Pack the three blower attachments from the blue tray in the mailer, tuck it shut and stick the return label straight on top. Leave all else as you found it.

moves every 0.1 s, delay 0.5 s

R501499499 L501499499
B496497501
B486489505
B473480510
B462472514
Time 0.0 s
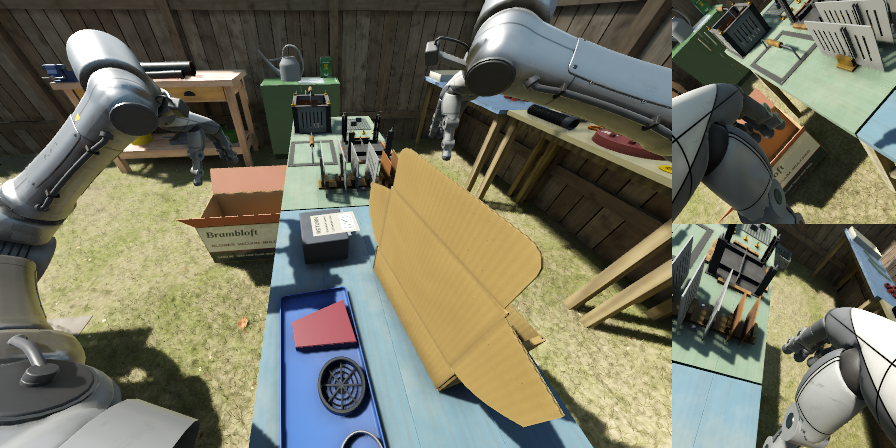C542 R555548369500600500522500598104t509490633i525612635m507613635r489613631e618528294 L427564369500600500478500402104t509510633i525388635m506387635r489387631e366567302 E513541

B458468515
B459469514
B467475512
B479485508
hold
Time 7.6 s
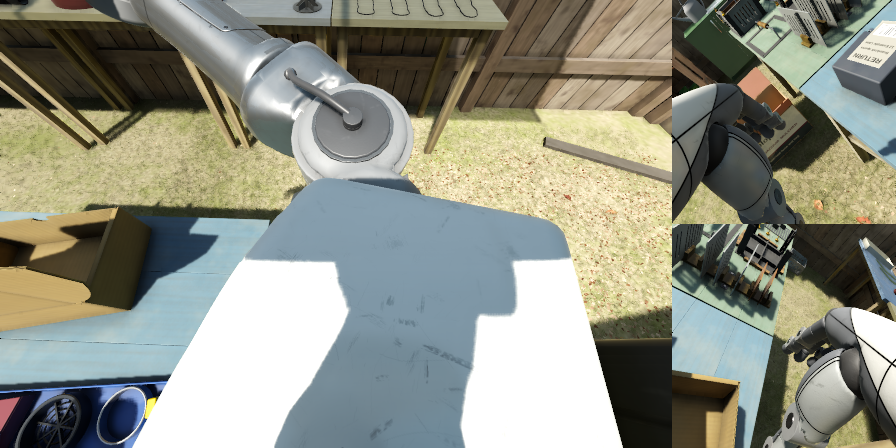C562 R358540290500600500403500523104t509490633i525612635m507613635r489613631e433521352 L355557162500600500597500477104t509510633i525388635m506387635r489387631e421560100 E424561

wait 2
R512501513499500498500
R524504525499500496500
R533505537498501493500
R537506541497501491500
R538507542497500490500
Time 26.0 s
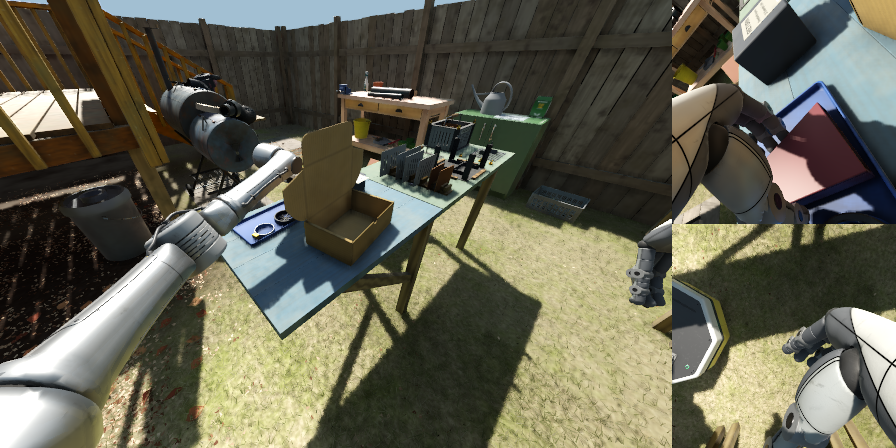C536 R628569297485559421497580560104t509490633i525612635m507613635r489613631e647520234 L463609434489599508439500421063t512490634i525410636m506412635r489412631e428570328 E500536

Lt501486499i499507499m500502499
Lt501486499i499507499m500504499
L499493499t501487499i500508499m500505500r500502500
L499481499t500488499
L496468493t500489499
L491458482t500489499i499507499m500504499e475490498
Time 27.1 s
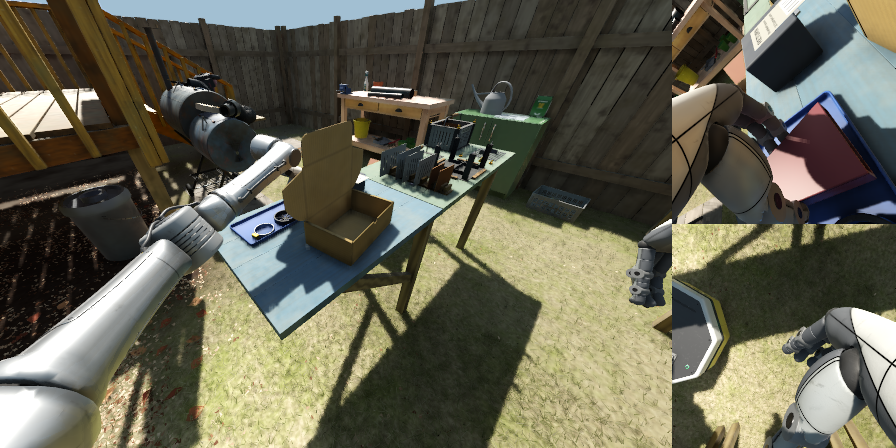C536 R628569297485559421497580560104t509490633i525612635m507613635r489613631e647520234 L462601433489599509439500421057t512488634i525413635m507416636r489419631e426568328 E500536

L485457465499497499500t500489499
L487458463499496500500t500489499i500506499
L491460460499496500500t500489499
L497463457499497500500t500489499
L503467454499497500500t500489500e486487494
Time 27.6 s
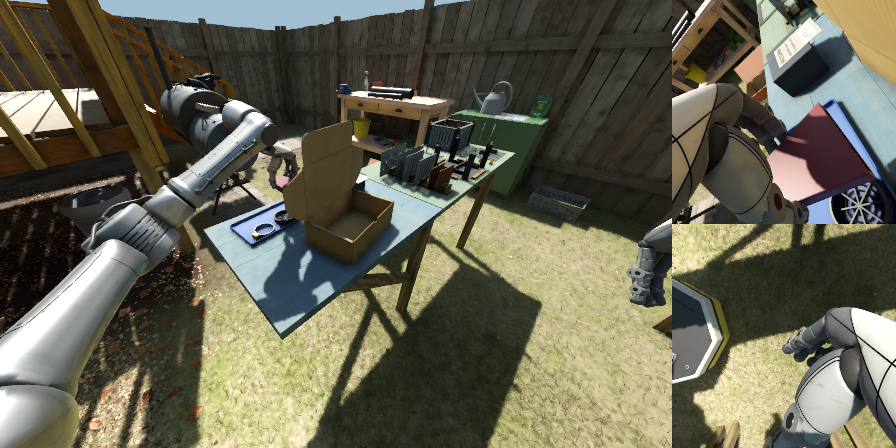C536 R628568297485559421497580560104t509490633i525612635m507613635r489613631e647520234 L455580419489599509441501419057t512488634i525413636m507416635r489419631e408565324 E500536

L508471452499496500500t500489500e489488495
L513474451499496500500t500489500e492488496
L518479451499496500500t500488499e490480496
L523484451499496500500t500488499e488472493
L526488451499496499500t500489499e489466492
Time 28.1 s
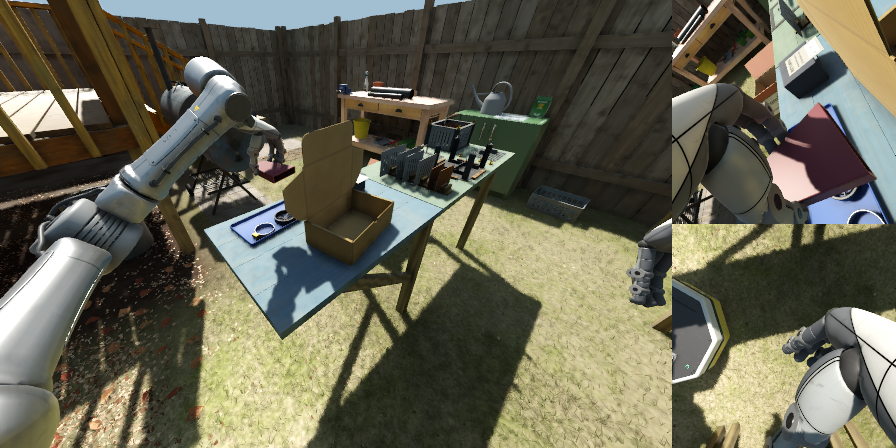C536 R628568297485559421497580560104t509490633i525612635m507613635r489613631e647520235 L451558398488599508446501416057t512488634i525413635m507416635r489419631e396559319 E500536

L530493453499497499500t500489499r500502499e496467495
L535499459499497499500t500489499e505471500
L541507468499496500500t500489499e515479507
L542517484499496500500t500489499r500501500e525493514
L540526502499497499500t500489499e532507518
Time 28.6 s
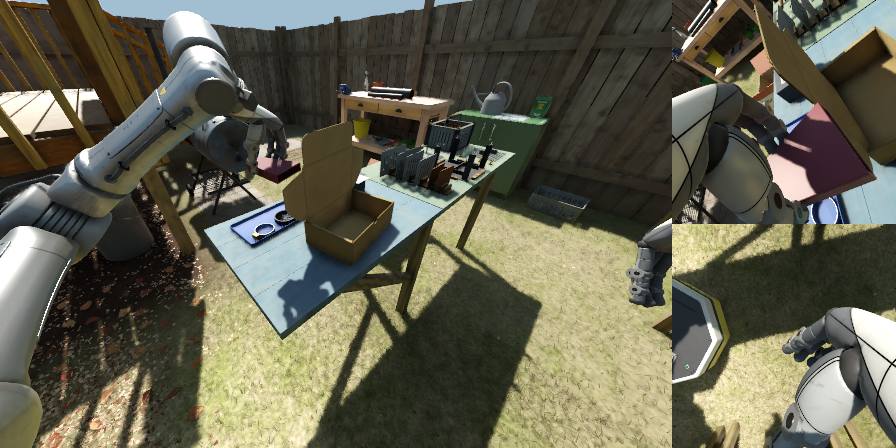C536 R628569297485559421497580560104t509490633i525612635m507613635r489613631e647520235 L460548373487599508453501412057t512488634i525413635m507416635r489419631e389551316 E500536

L535532518499497499500t500489499e529516517
L528533528499497499500t500489499
L524533533500497499500t500489499
L522533535t500489500
L522534536501498500500t500489500
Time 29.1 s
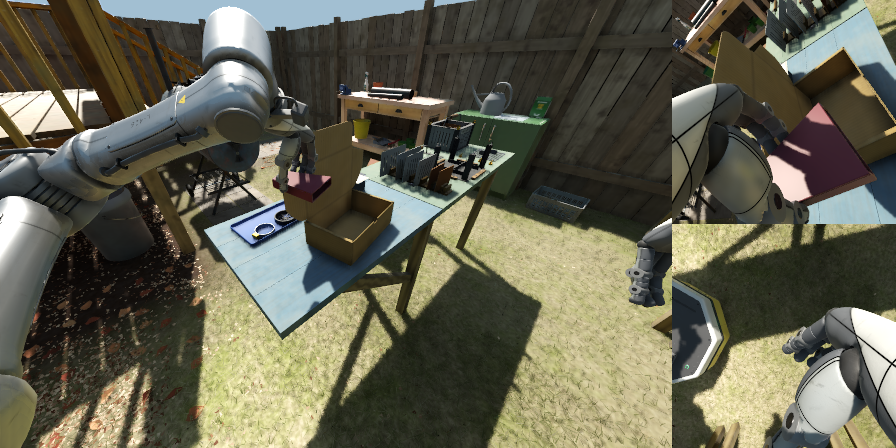C536 R628569298485559421497580560104t509490633i525612635m507613635r489613631e647520235 L477550359487599507458501409057t512489634i525413635m507416635r489419631e393538318 E500536

L521534536t500489500m499503500
L518533531t500489499e525524507
L512531522t500489499e518526504
L506523512t500489499
L501511504t500489499
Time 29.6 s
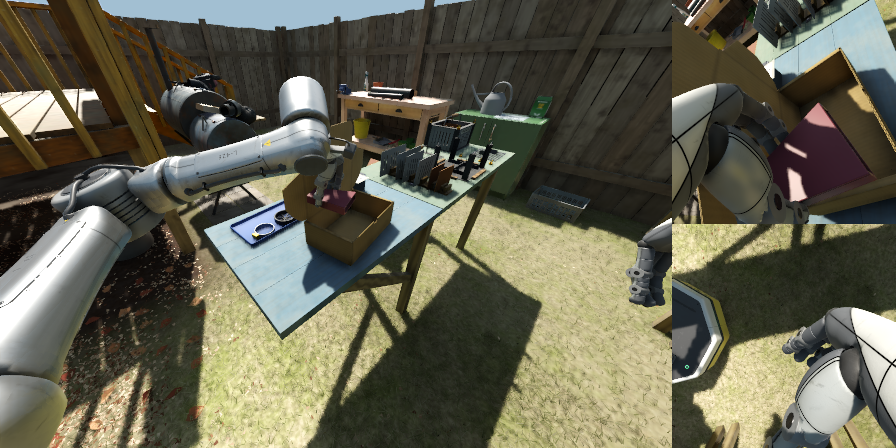C536 R628569297485559421497580560104t509490633i525612635m507613635r489613631e647520235 L494569374487599504463499407058t512489634i525413635m507416635r489419631e408547325 E500536

L499501500501499499500t500489499
Lt500489499
Lt500489499
L499508499t500489499
L499525499t500489499
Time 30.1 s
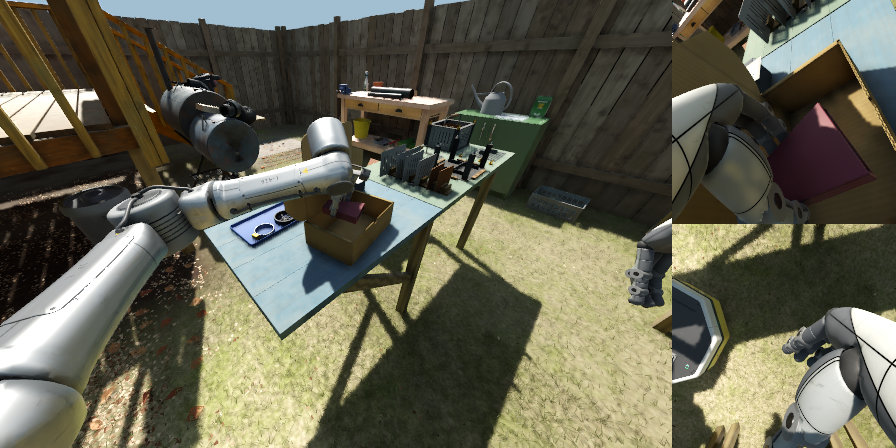C536 R628569297485559421497580560104t509490633i525612635m507613635r489613631e647520234 L501584386486599504464499407057t512488634i525413635m506416635r489419631e418558328 E500536

L499541499t500489499m500503499
L498550499t500489499
L498546499t500489499
L499533499t500489500
L500519499t500494500i500503500m500501500r500501500
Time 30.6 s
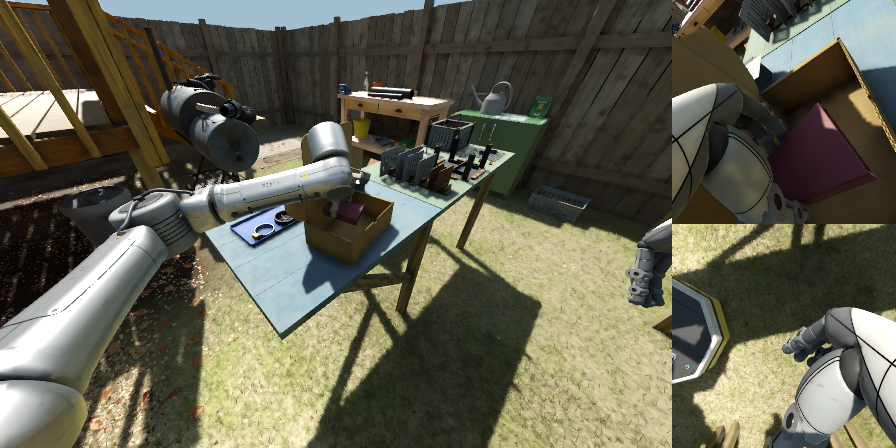C536 R628569297485559421497580560104t509490633i525612635m507613635r489613631e647520235 L501587387487599505465500406057t512488634i525413635m506416635r489419631e418559328 E500536

L499508498t500499500i500500501m500500501r500500501
Lt500501500i500499500m500499500r500499500
L499499499
Lt500501500i500499500m500499500r500499499
Lt500501500m500498500r500498500
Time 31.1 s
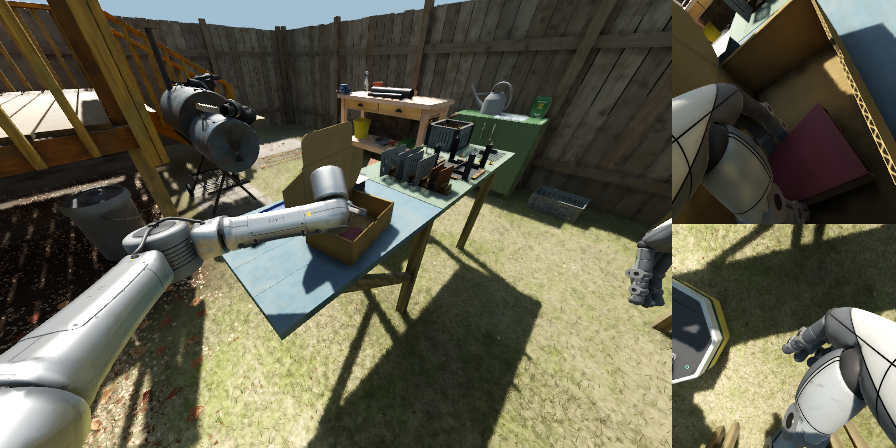C536 R628569297485559421497580560104t509490633i525612635m507613635r489613631e647520234 L501608387487599505465500406058t512489634i525413635m506416635r489419631e417573325 E500536

Lt499505500i500495500m500495500r500494500
Li500494500m500491500r500490500
Lt500502500r500489500
L498499500t500499500
Le500496501
hold
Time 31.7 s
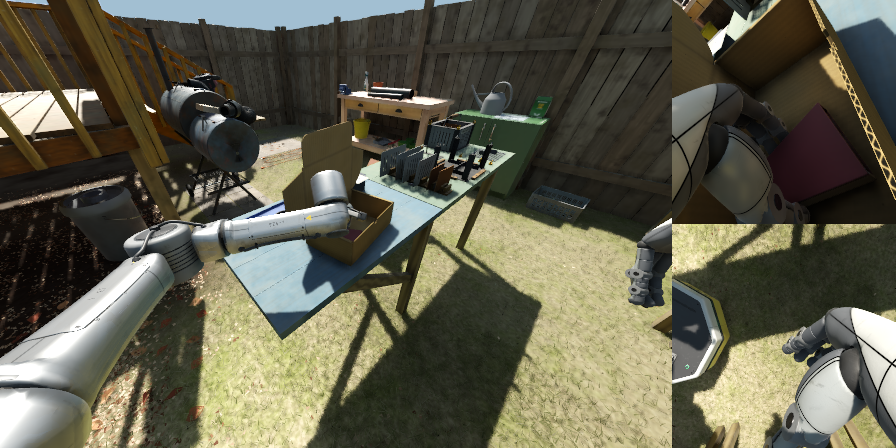C536 R628569297485559421497580560104t509490633i525612635m507613635r489613631e647520235 L501610387487599505465500406062t512491634i525411636m506414636r489417631e417574325 E500536

hold
hold
L499483499
L499466499t500502500i500497500m500497500r500497500
L500452499t499505500i500494500m500494500r500494500
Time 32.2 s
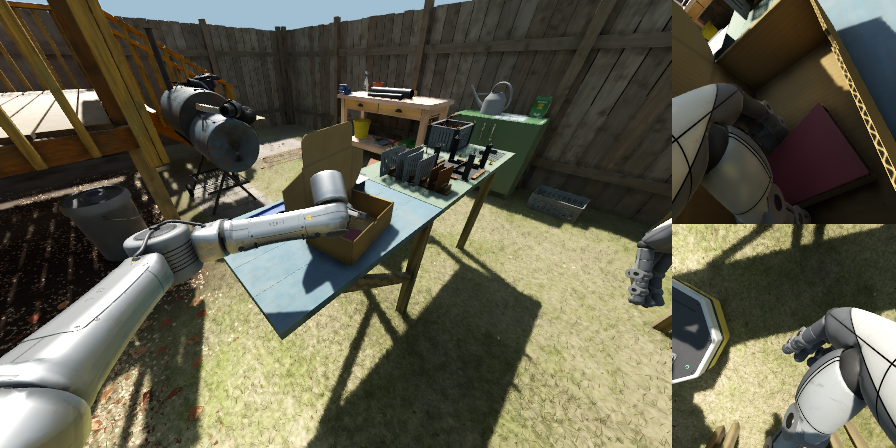C536 R628569297485559421497580560104t509490633i525612635m507613635r489613631e647520235 L501610387487599505465500406072t511494634i525405636m506406635r489405631e417574325 E500536

L499447498t499505500m500494500r500494500
L497445493
L495446487500500499500e499468503
L492450478500500498500e493471501
L490453471499500498500
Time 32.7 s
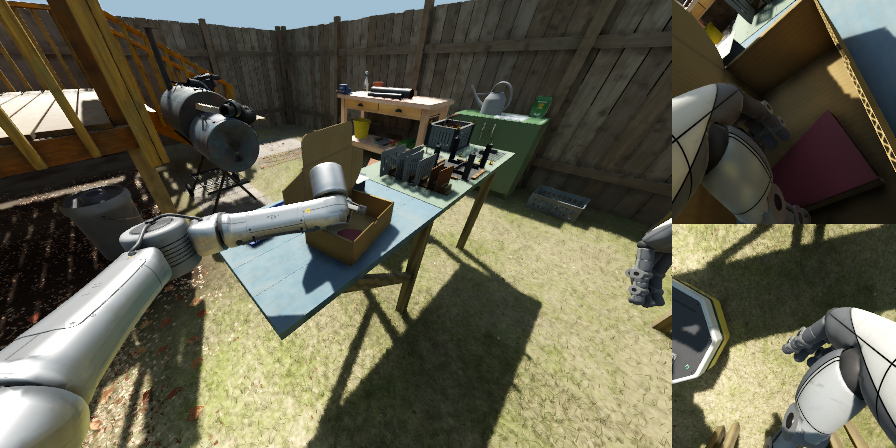C536 R628569297485559421497580560104t509490633i525612635m507613635r489613631e647520234 L501603387487599505465500406073t511494634i525405636m506405635r489404631e417570326 E500536

L487458465498500497500
L484460463498499497500
L479462465498499496500
L473463468498499496500e472475488
L465466473498499496500e464469482
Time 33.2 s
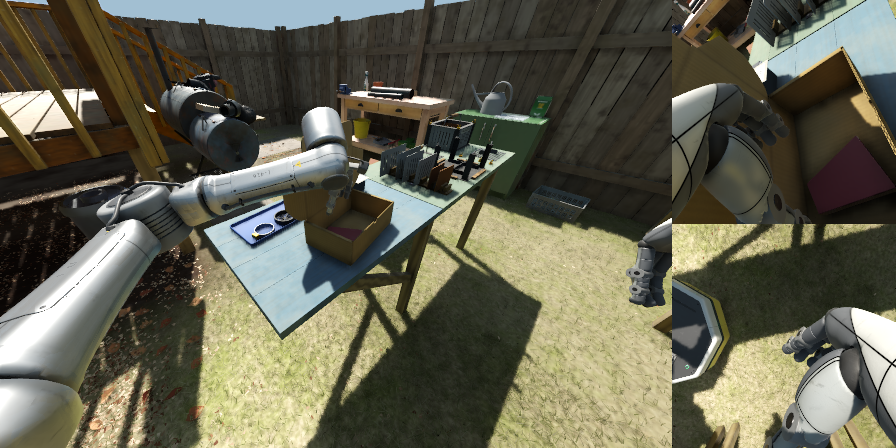C536 R628569297485559421497580560104t509490633i525612635m507613635r489613631e647520235 L499576382489599505465501406083t511499634i525400636m506399635r489398631e415554327 E500536

L458468479498499496500e460478479
L453475488497499495500e459490477
L450485500497499495500e461501477
L454501516497499495500
L462516529498499496500
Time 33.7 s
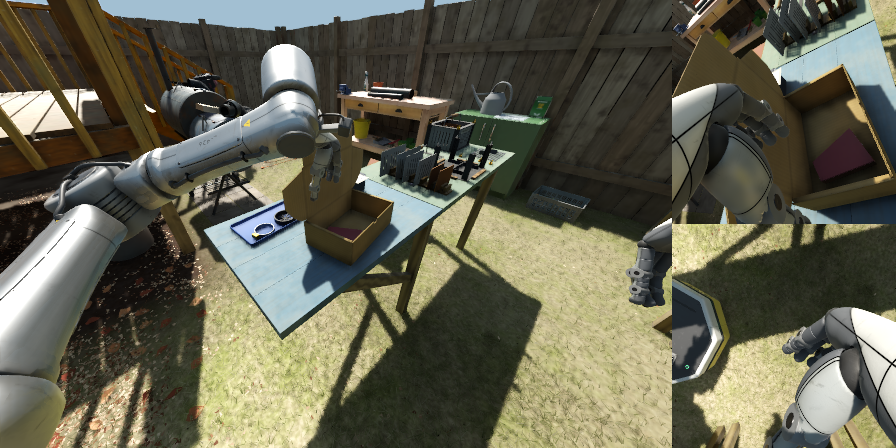C536 R628569297485559421497580560104t509490633i525612635m507613635r489613631e647520235 L491556365495600503466501406083t510499634i525400636m506399635r489398631e405544324 E500536

L473527537498499496500
L480531540499499496500e498532501
L486533541499499495500
L489535541499498495500
L491535540499498496500
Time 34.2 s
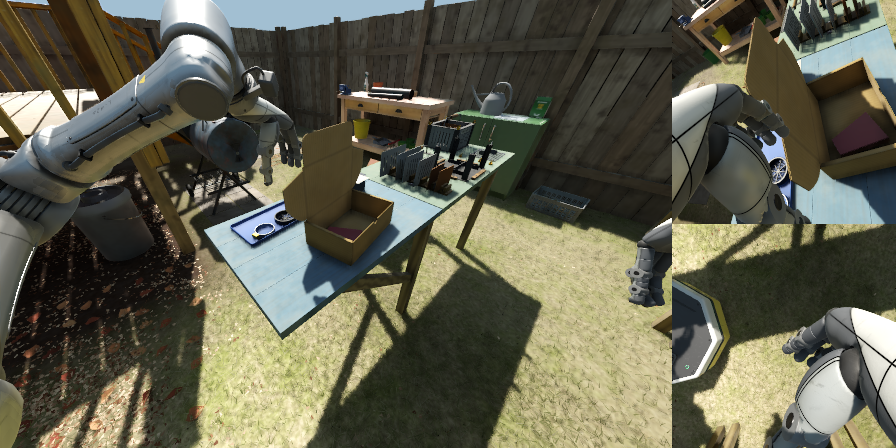C536 R628569298485559421497580560104t509490633i525612635m507613635r489613631e647520235 L468546362503600500468501405083t510499634i525400636m506399635r489398631e385540312 E500536

L492536540500499496500
L492536541500499496500
L493536541500499496500
L493537540500499497500
L493537538500499497500
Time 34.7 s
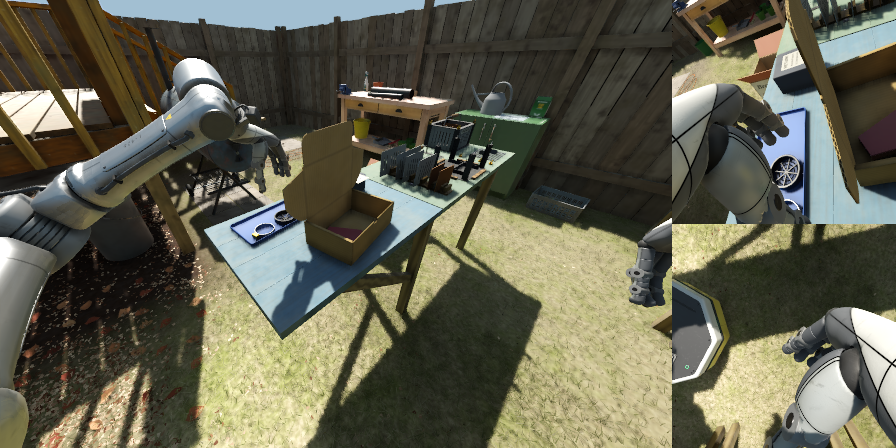C536 R628569297485559421497580560104t509490633i525612635m507613635r489613631e647520235 L459562382511599496469500405083t510499634i525400636m506399635r489398631e383554312 E500536

L495534529
L497529518501499499500
L499517508
L499506502
hold
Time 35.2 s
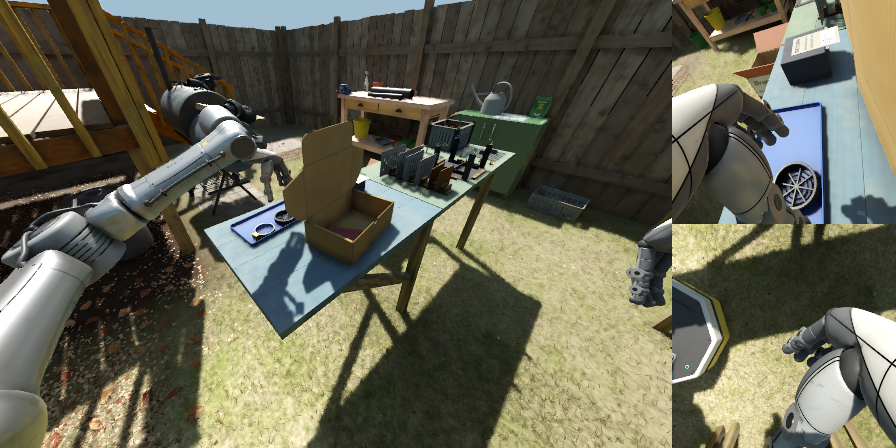C536 R628569297485559421497580560104t509490633i525612635m507613635r489613631e647520235 L455581404518598494470499405083t511499634i525400636m506399635r489398631e390564315 E500536

hold
L500511498
L501523498
L500532498
L500530499m500501500r500502500
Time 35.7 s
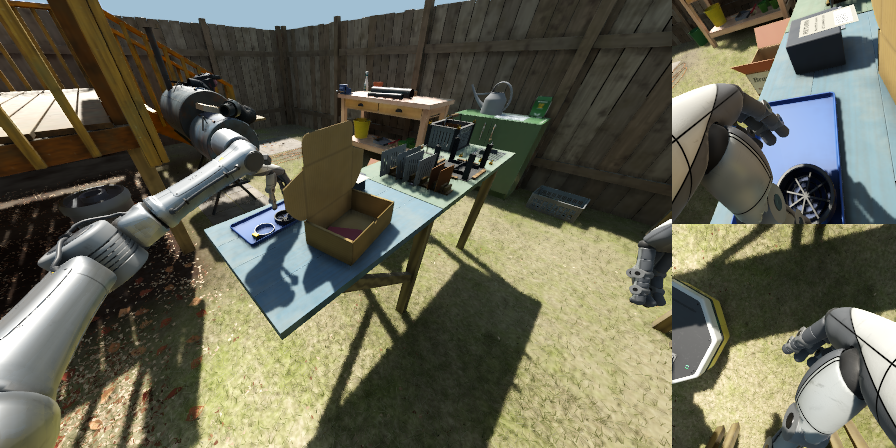C536 R628569297485559421497580560104t509490633i525612635m507613635r489613631e647520234 L454593413520598494471500404083t510499634i525400636m506399635r489398631e394569317 E500536

L499525498t501497500i500503500m500505500r500505500
L500516499r500505500
L499507499t501497500i500503500m500505500r500505500
Lt501497500i500504500m500505500r500505500
L499499499t501497500m500505500r500505500
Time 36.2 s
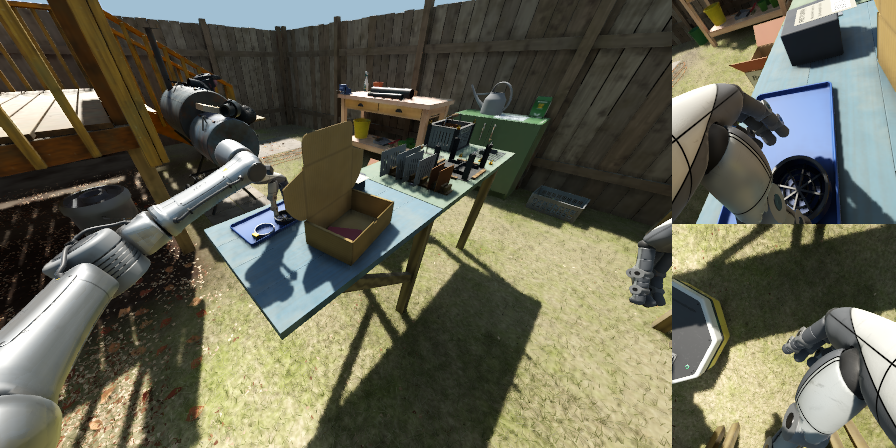C536 R628569297485559421497580560104t509490633i525612635m507613635r489613631e647520234 L454601413520598494471500404083t510499634i525400636m506399635r489398631e394574316 E500536

Lt500501500i500504500m501500500r500505500
L499497499t500499500i500499500m501500500r500501500
L499487499t500494500i499501500m500502500r500501500e500490503
L499474498t501489500i499503500m500504499r500501500
L498459494t500489500i499505500
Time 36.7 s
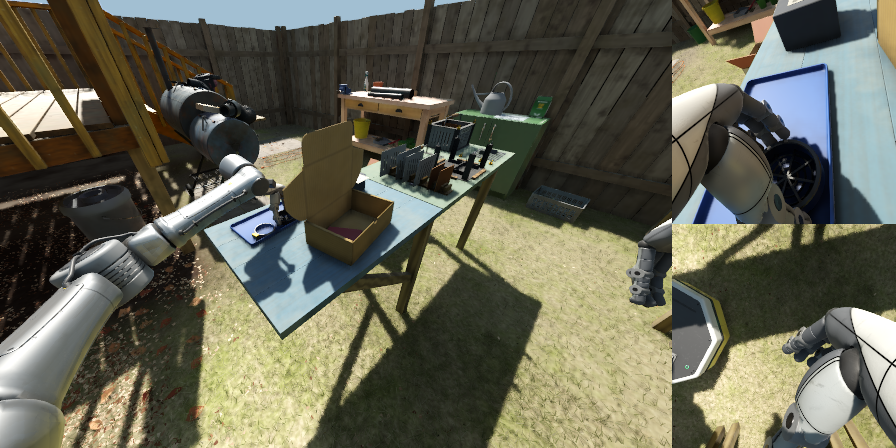C536 R628569297485559421497580560104t509490633i525612635m507613635r489613631e647520234 L454609413520598494471500404075t511495634i525403636m506405636r489405631e394578315 E500536

L498450488500499500500t500489500i500505500m500507499
L496446482500497500500t500490500i500505500r500502500
L495447478500495500500t500490500
L494449475500494500500t500490500
L496449473499494500500t500490500
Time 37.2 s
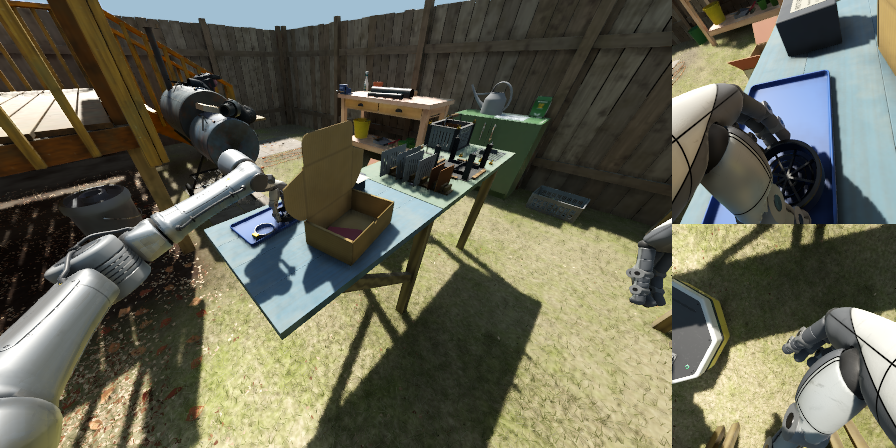C536 R628569297485559421497580560104t509490633i525612635m507613635r489613631e647520234 L454606413520598494471500404073t511494634i525406636m507405636r489409631e394575316 E500536

L499452470499493499500t500490500
L504454467499493500500t500490500e492475496
L510459463499493500500t500490500
L516463459500492500500t500490500
L521470457500492500500t500490500
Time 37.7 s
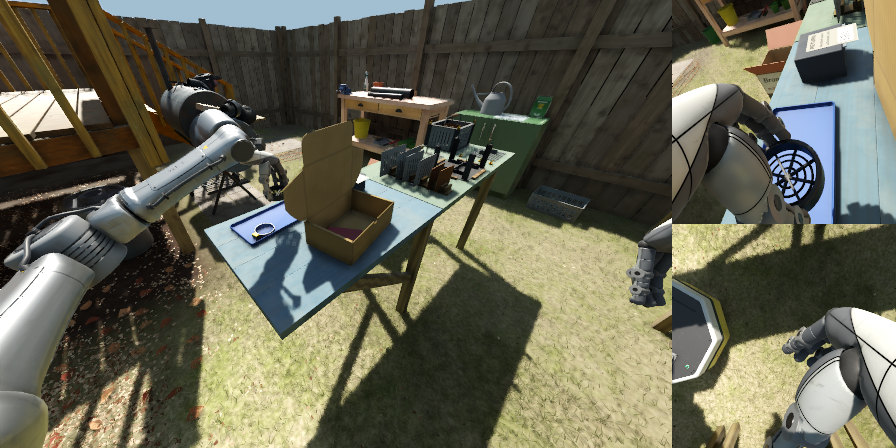C536 R628569297485559421497580560104t509490633i525612635m507613635r489613631e647520234 L452578404520598496478501403071t511493634i525407636m507405635r489410631e388563314 E500536

L526475456499492500500t500490500
L530480456499492500500t500490500
L533484456499491500500t500490500m499506500e512478507
L537489459499491500500t500490500e515470507
L541494464499491500500t500490500e518461506
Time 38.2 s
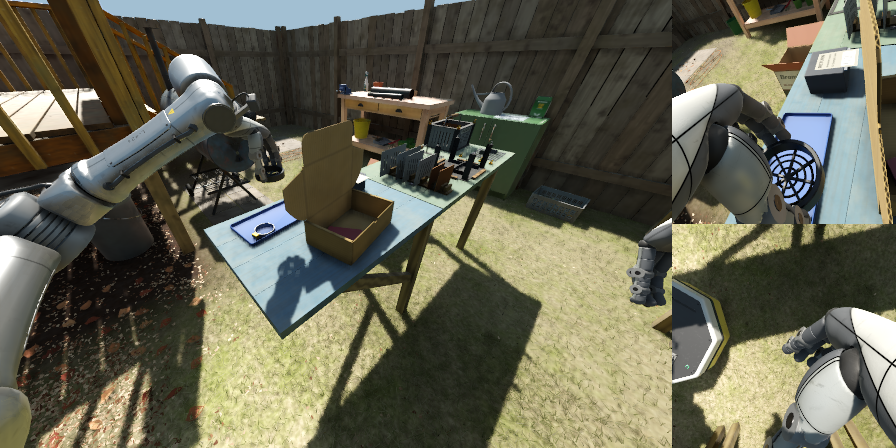C536 R628568297485559421497580560104t509490633i525612635m507613635r489613631e647520235 L456556387521598499491501400071t511494634i525407636m507405635r489410631e383552312 E500536

L546504478499492500500t500490500e526461508
L549512493499492499500t500490500e537476515
L546520510499492499500t500490500e542496520
L540525523500492499500t500490500
L534527532500492500500t500490500
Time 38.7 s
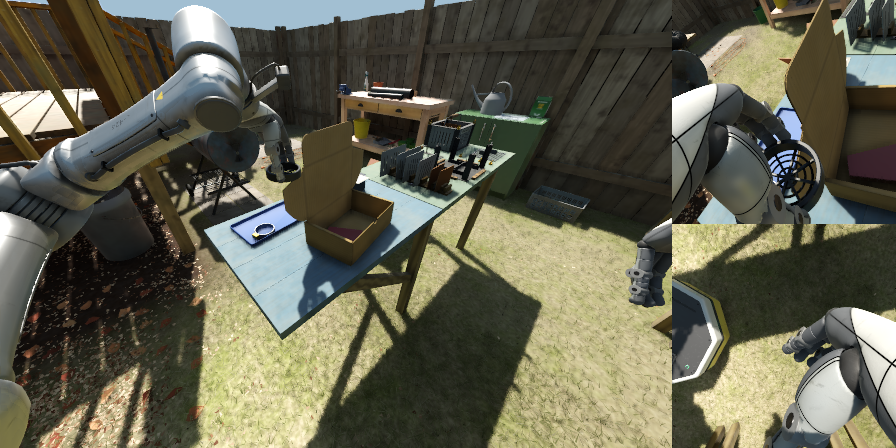C536 R628569297485559421497580560104t509490633i525612635m507613635r489613631e647520235 L472547365520598502507501400071t511494634i525407636m506406636r489410631e388541315 E500536

L530528535501492500500t500490500
L526528537501492499500t500490500
L524528539501493499500t500490500
L524529540501493499500t500490500
L524529540501493500500t500490500e540514507
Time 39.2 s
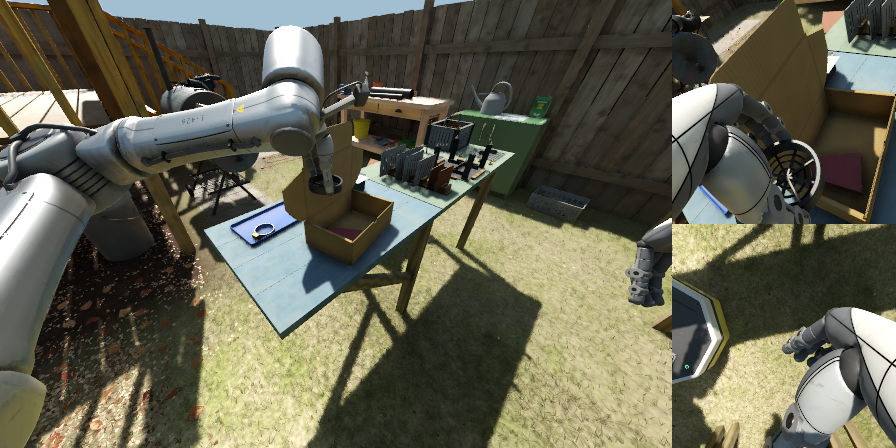C536 R628569298485559421497580560104t509490633i525612635m507613635r489613631e647520235 L496554365520598504522500402071t511494634i525407636m506406636r489410631e406532322 E500536

L524529540501494500500t500490500e541513505
L523528539502495499500t500490500m500506499e543519504
L519527532502497499500t499490500e537521502
L513524523t499490500e526519500
L505514512t499489500
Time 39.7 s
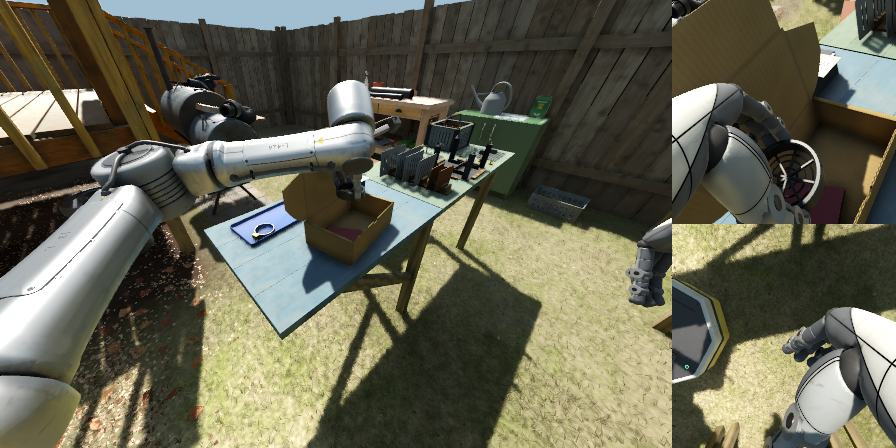C536 R628569297485559421497580560104t509490633i525612635m507613635r489613631e647520235 L510569384519598506535499406071t511494634i525408636m506406636r489410631e426539329 E500536

L500504504t499489500
Lt499489500
Lt499489500
L499502499t499489500
L499516499t499489500
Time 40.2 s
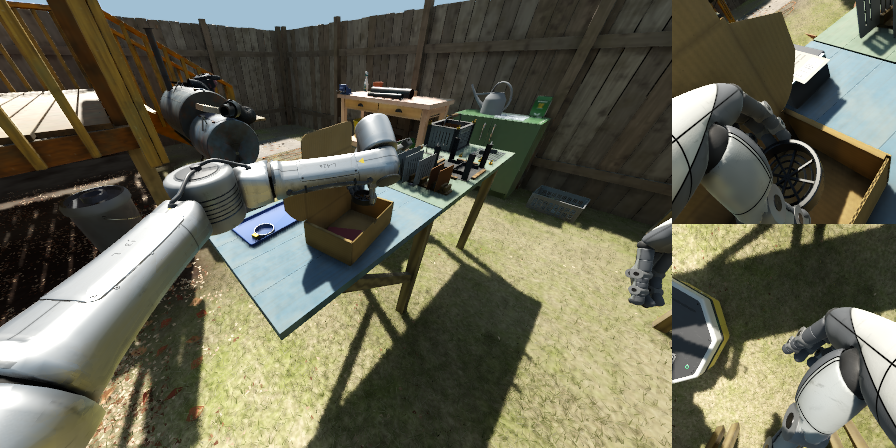C536 R628569297485559421497580560104t509490633i525612635m507613635r489613631e647520234 L521583402518598508542500409071t511494634i525408636m506406635r489410631e444547330 E500536

L499533499t499489500
L498546499t499489500
L498549499t499489500e501529499
L499539499t499489500e501520498
L499525499t499492500i500503500m500504500e503513499
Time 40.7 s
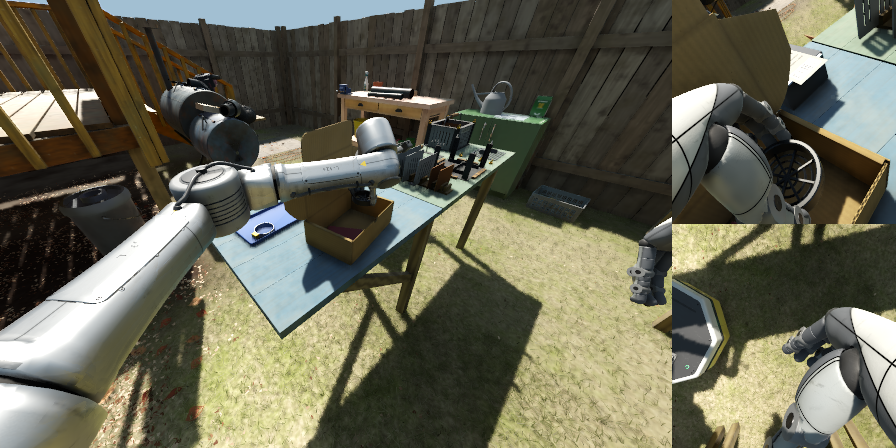C536 R628568297485559421497580560104t509490633i525612635m507613635r489613631e647520235 L522584404519598509542500409071t511494634i525408636m506406635r489410631e445548330 E500536

L499512498t500497500i500501500m500501500r500501500
L499504499t500501500i500499500m500499500r500499500
hold
Lt500501500i500499500m500499500r500498500
Li500499500m500499500
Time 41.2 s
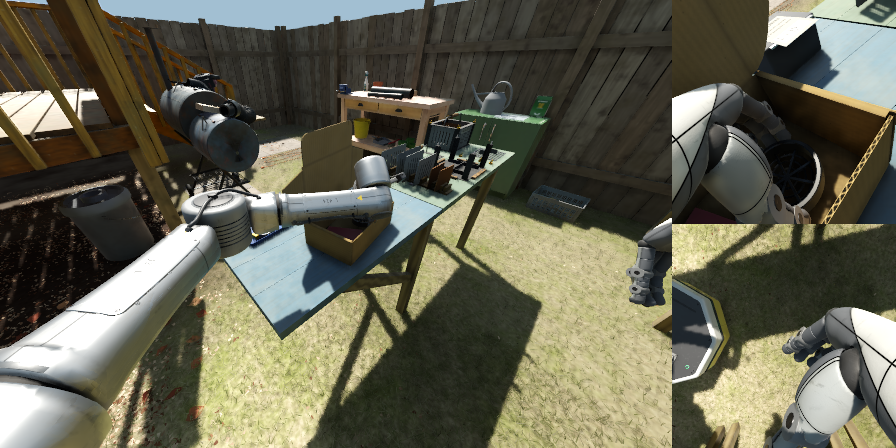C536 R628569297485559421497580560104t509490633i525612635m507613635r489613631e647520234 L522605403519598509542500409071t511494634i525408636m506406635r489410631e445560330 E500536

Lt500503500i500497500m500497500r500496500
Lt499504500i500493500m500495500r500493500
Lr500490500
L499496499t500501500r500493500
L499482499
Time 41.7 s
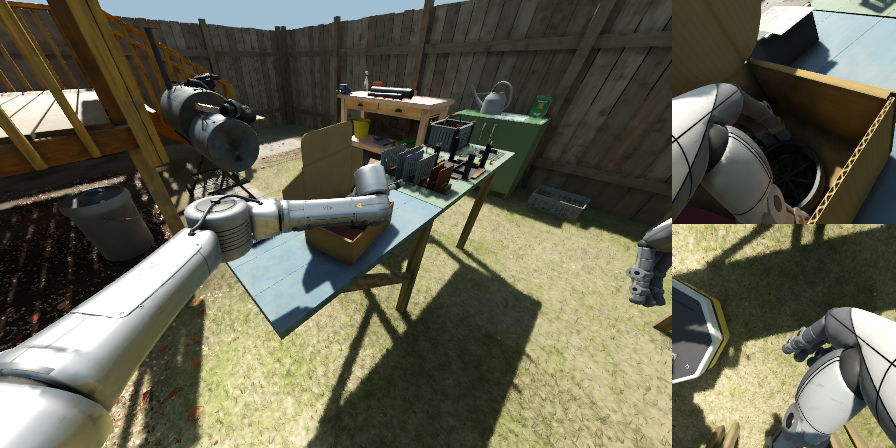C536 R628569297485559421497580560104t509490633i525612635m507613635r489613631e647520234 L522609404519598509542500409074t511496634i525406636m506404636r489409631e445562330 E500536

L499466498t500499500i500501500m500502500r500502500
L499452498t501496500i500504500m500505500r500506500
L498445497t501492500i500507500m500508500r500509500e503469501
L494444491t502490500i500510500m500510500r500511500e496468500
L489448482t502489500i500511500m500511500r500511500e489471500
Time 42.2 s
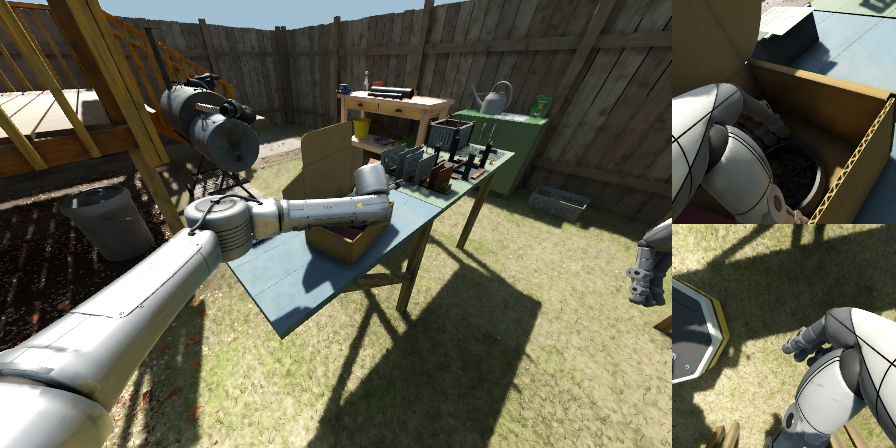C536 R628569297485559421497580560104t509490633i525612635m507613635r489613631e647520234 L522608404519598509542500409084t510500634i525399636m506399636r489399631e445562330 E500536

L482454472499503501500t502489500i500511500m500511500r500511500
L478458465500505502500t502490500i500510500m500511500r500511500
L475466460499507502500t502490501i500510500m500511500r500511500
L474467458499507502500t501491501i500511500m500511500r500510500
L473469457499508503500t502491500i500506500m500506500r500505500e466483493
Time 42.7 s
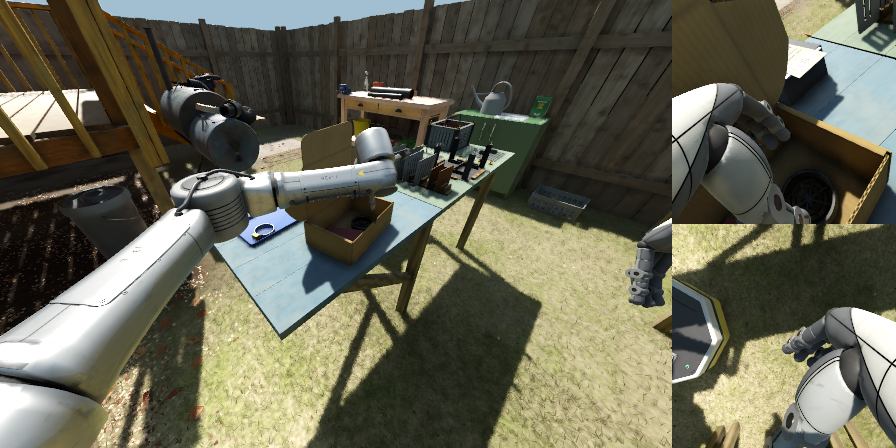C536 R628569297485559421497580560104t509490633i525612635m507613635r489613631e647520234 L521585402519598509542500409069t512492634i525407636m506407636r489408631e443549330 E500536

L473470456499509503500t501496500i500506500m500504500r500503500e465473489
L471472457498509503500i500502500e463467485
L468472458498509503500t500496499i500504499m500503499e463473484
L463474463499510504500t500498500i500501500m500501500e461482483
L457478470499511504500t500498500
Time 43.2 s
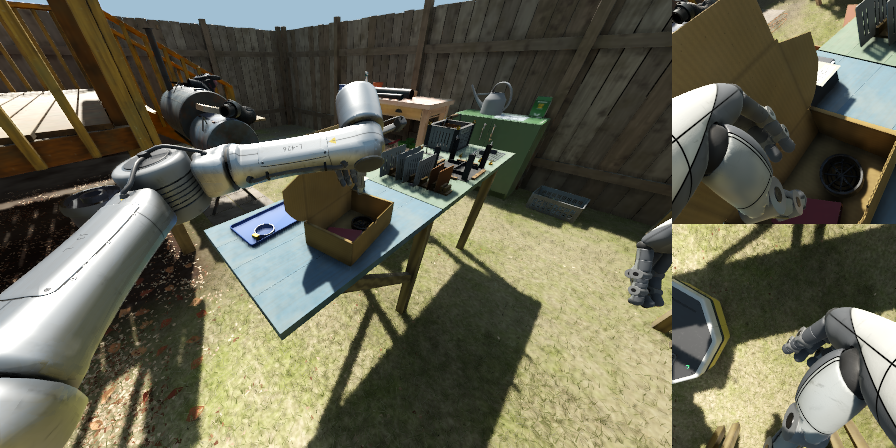C536 R628569297485559421497580560104t509490633i525612635m507613635r489613631e647520235 L510565385518598508534502406036t514476635i525424636m506425636r489425631e427540329 E500536

L451486485498511503500
L447495500498510503500
L448505517499510503500
L454512528499510503500
L460517536499510503500
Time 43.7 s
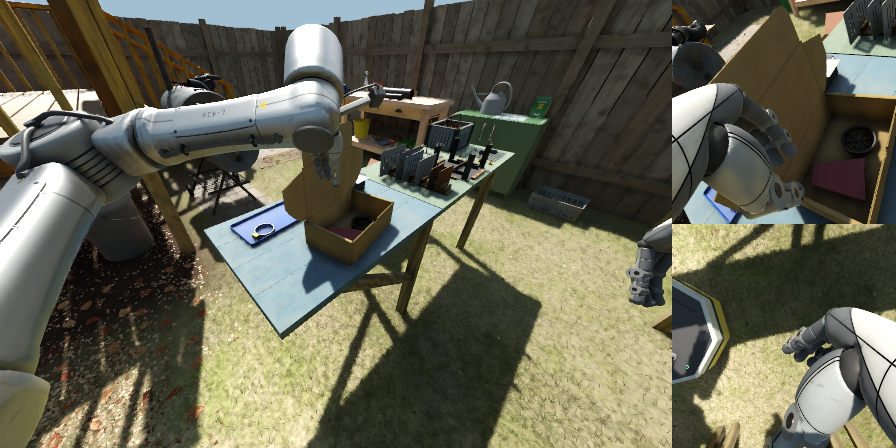C536 R628569297485559421497580560104t509490633i525612635m507613635r489613631e647520235 L495551364513599506518503402024t515470634i525430635m506430635r489428631e407527322 E500536

L464519540500510503500
L465521541500509503500
L466523541501509503500
L467525540501508503500
L469527539501508502500
